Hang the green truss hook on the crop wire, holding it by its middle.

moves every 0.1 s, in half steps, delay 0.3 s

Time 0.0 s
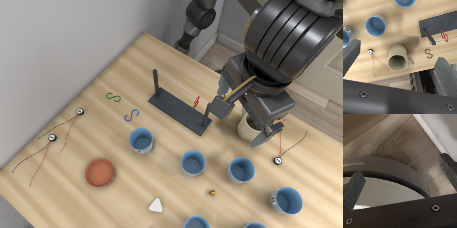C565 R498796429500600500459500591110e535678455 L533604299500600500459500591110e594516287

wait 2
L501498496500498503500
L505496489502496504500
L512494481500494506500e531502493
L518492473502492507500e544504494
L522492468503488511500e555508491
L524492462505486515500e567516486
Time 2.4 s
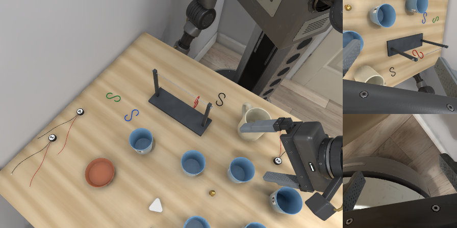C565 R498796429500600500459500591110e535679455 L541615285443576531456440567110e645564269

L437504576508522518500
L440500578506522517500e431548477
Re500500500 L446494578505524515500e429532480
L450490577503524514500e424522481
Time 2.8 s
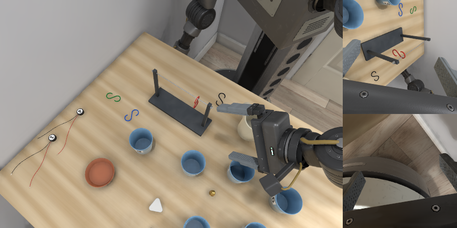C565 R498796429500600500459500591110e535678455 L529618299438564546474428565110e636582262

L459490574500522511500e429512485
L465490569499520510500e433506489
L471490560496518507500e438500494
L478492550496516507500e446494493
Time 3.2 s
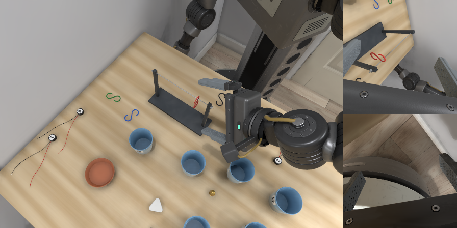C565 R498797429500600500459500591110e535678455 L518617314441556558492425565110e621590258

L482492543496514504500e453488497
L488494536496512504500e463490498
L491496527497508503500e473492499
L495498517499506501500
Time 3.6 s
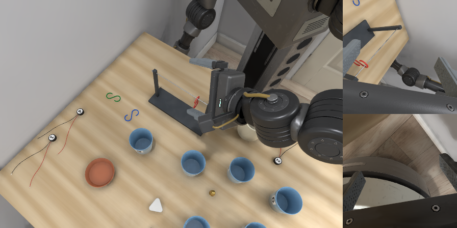C565 R498797429500600500459500591110e535678455 L512616326446555563504426567110e608590256

L497498509
hold
hold
L476502514496498499486
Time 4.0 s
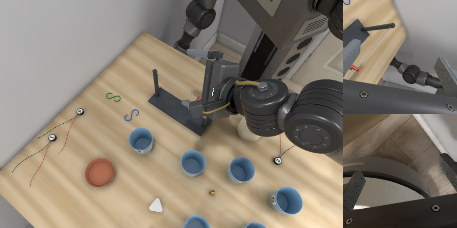C565 R498797429500600500459500591110e535678455 L511615331448555565509428568110e602589256

L448504526490496496472
L416508542483494492500
L397512549476490488460
L386522555467486483473
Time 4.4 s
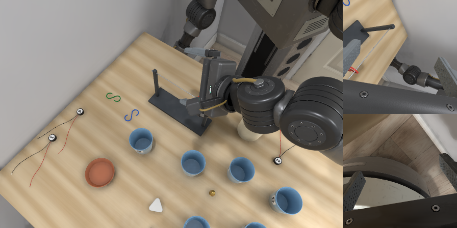C565 R498796429500600500459500591110e535678455 L508615332448556564509429570110e599589256

L383530555461484480474e306434587
L384542553457482479500
L388556549454482479486
L397574543454482479500e352440643
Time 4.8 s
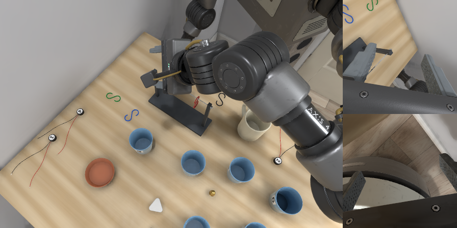C565 R498796429500600500459500591110e535678455 L488619342451572549497442581061e568584262

L406588536454482479485e372454651
L422602525458482483500e394490645
L437616520464484486486
L455620510473488488500
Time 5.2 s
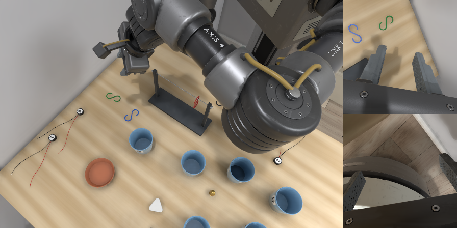C565 R498797429500600500459500591110e535679455 L466631352459589519480471594034e534572287

L470612502480492492500
L483592498486496495500
L491566497
L497538497497498500500
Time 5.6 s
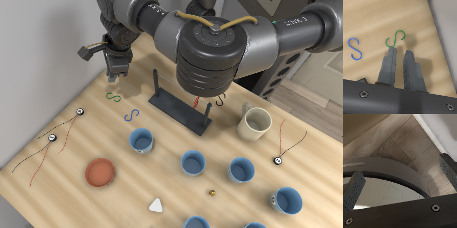C565 R498797429500600500459500591110e535678455 L454654356468595495470495595013e516575313

L499514499
hold
L501500501
hold
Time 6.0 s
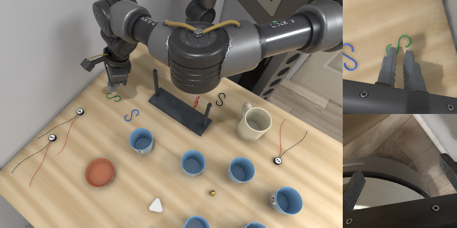C565 R498797429500600500459500591110e535678455 L452665355470595490468500595013e513584320

L496508499
L490520496
L484534493
L478544491
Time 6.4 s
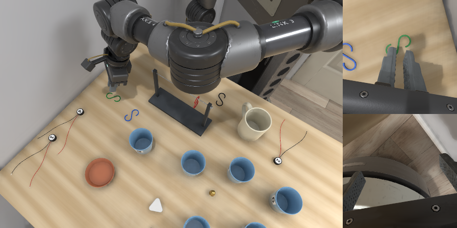C565 R498797429500600500459500591110e535678455 L452666355470595490468500595013e513584320

L480546492e494524519
L484538493
L489526498500500500500
L494522497
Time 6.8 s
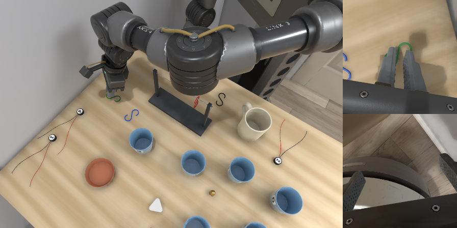C565 R498797429500600500459500591110e535678455 L449673354470595490468500595013e512588321

L496516499
L497510500
hold
L500504500
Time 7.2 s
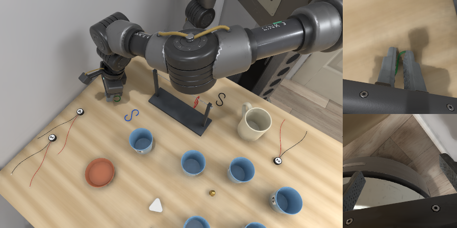C565 R498797429500600500459500591110e534678455 L447679353470595490468500595013e511592324

L500504500500500500496
hold
L500504500500500500496
L500504500500500500497
hold
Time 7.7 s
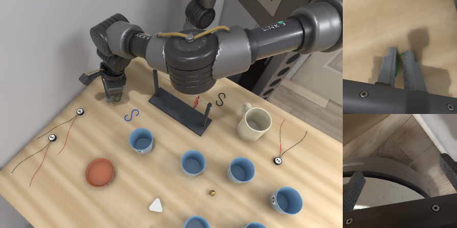C565 R498796429500600500459500591110e534678455 L446679353470595490468500595013e511592324

L500504500501500499497
hold
hold
L500504500500500500504
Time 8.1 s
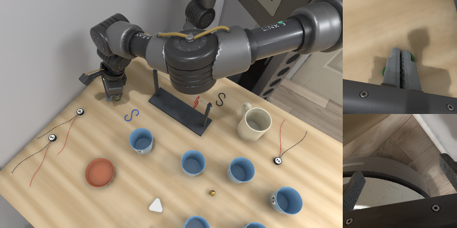C565 R498796429500600500459500591110e534678455 L446679353470595490468500595003e511592324

hold
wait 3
L500476500
L501444499500502500500
L504404496499512499500
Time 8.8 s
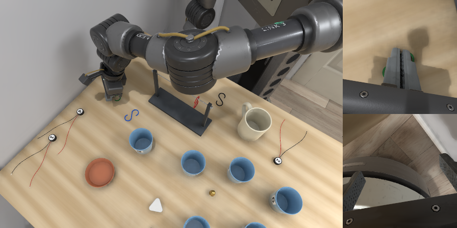C565 R498796429500600500459500591110e534678455 L446679353470595490468500595003e511592324

L510382493498526496500
L512368487497546494500e520404461
L516370482496564493500e530388459
L521374478497582494500e540384455
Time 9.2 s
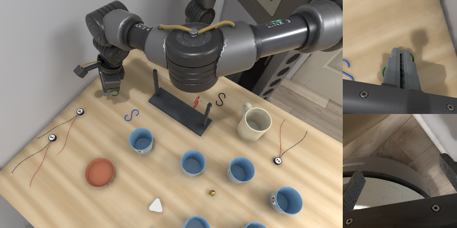C565 R498797429500600500459500591110e534678455 L447666353470595491473500596003e512586322

L526384475496592496500e546402450
L529398472497600500500e551422446
L530414471499604504500e551442446
L533426471499608510500e551458443
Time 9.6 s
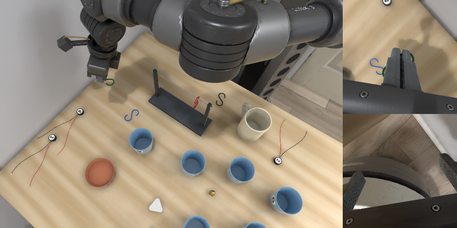C565 R498797429500600500459500591110e535678455 L450641349472596502519503598003e517566314

L533436471499608516500e549466447
L533446473501606520500
L534456472501606523500
L536464473502606530500
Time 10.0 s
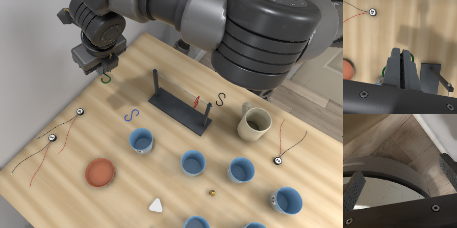C565 R498797429500600500459500591110e535679455 L456624344475595520579508560003e527553303

L536470473504604534500
L537478475504602539500
L537482475506602544500e544490465
L539490479507600548500
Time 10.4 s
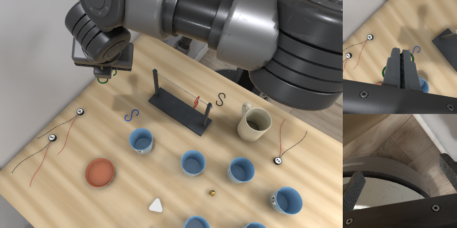C565 R498797429500600500459500591110e535678455 L463615338480590538597524492003e537548293

L539496479510596551500
L540504480512594555500
L542510482513592559500
L543516486513588565500
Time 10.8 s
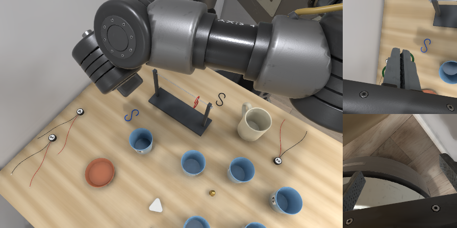C565 R498797429500600500459500591110e535679455 L471612333486583554558551436003e546547285

L545524490516584567500
L547534494518582572500
L547544497519578573500
L550558505521574574500e519554468
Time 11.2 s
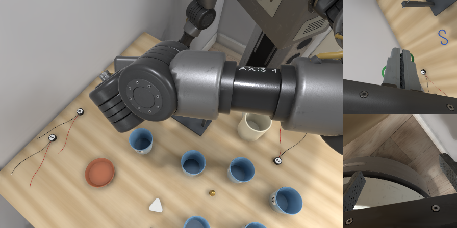C565 R498797429500600500459500591110e535679455 L480615330492572568486567427003e553550278

L550568514521566574500e516560471
L549578524519556567500e510570474
L545580528516544556500e504568481
L535572530513530539500e498560487
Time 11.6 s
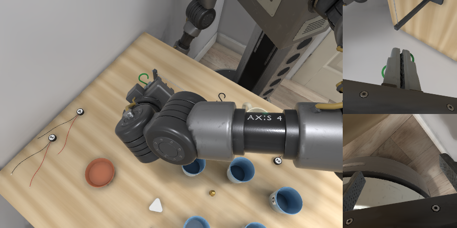C565 R498796429500600500459500591110e535678455 L489625330498559581423550462003e558558272

Re500500500 L523554525506518525500e498546493
L512530514503508514500
L504510504
hold
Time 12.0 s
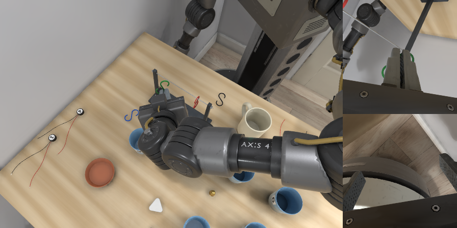C565 R498796429500600500459500591110e534678455 L497640335502550586403522490003e559571267

hold
hold
L504506507
L510510512
L512512517
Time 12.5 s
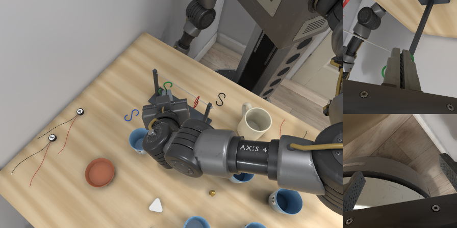C565 R498797429500600500459500591110e535678455 L499642336502550587402518492003e560575267

L512512517
L512514517
L510514515
L510510512
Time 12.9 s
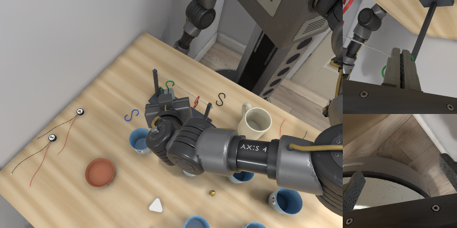C565 R498796429500600500459500591110e535678455 L500644339502550587402518492003e560576267

L509510511
L506510508
L503510506
L500510500
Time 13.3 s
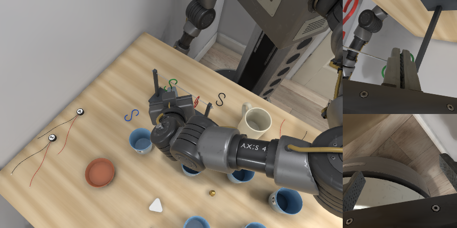C565 R498797429500600500459500591110e535678455 L502646342502550587402518492003e560577266

L498514496
L498516496
L497516497
L499512499
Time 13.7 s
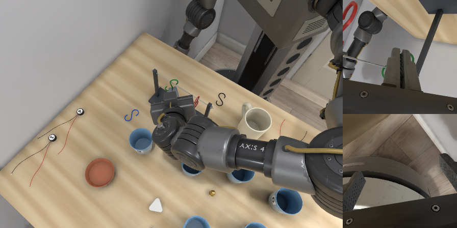C565 R498797429500600500459500591110e535678455 L503649342502550587402518492003e560578266

L500510500
hold
L500502500
hold
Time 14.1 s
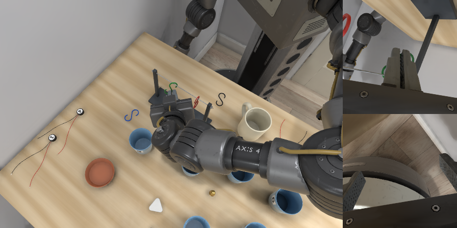C565 R498797429500600500459500591110e535678455 L502652342502550587402518492003e559580267

hold
L500500500499500499511
hold
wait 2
L500500500
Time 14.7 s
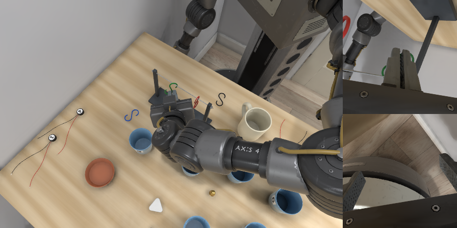C565 R498797429500600500459500591110e535678455 L503652342502550587402518492003e559580267

hold
L500498497
L500496494
L500492486
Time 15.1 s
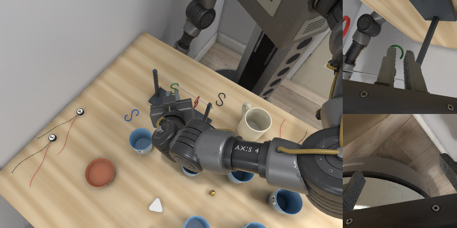C565 R498796429500600500459500591110e535678455 L503652342502550587402518492014e558580267

L499486477
L499474463
L500464450
L500454445500500500507
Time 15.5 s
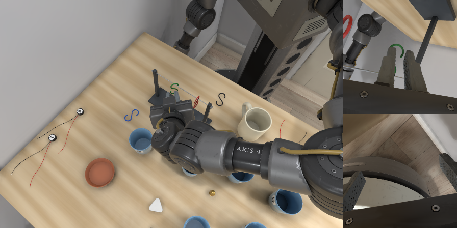C565 R498797429500600500459500591110e535678455 L502651340502550587402518492014e559580267

L500450448
L499446455500502500522
L499450460
L498460470500500500513
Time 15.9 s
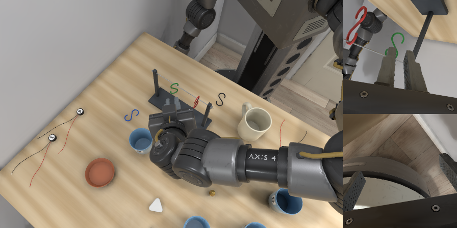C565 R498797429500600500459500591110e535678455 L502643330502550587402518492014e563575265

L499474483
L501488493
hold
L500500500
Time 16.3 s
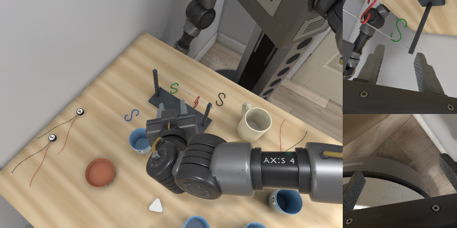C565 R498797429500600500459500591110e535678455 L502634323502550587402518492045e567569264

hold
hold
hold
hold
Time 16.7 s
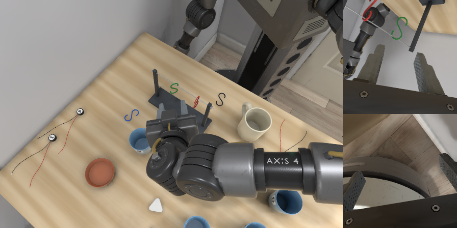C565 R498797429500600500459500591110e535678455 L502633322502550587402518492045e567569264

hold
hold
hold
hold
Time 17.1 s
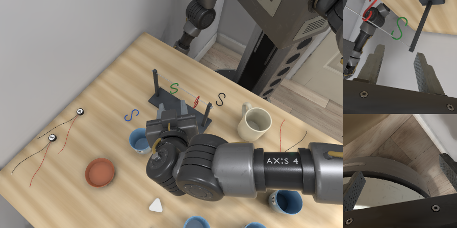C565 R498797429500600500459500591110e535678455 L502633322502550587402518492045e567569264

done
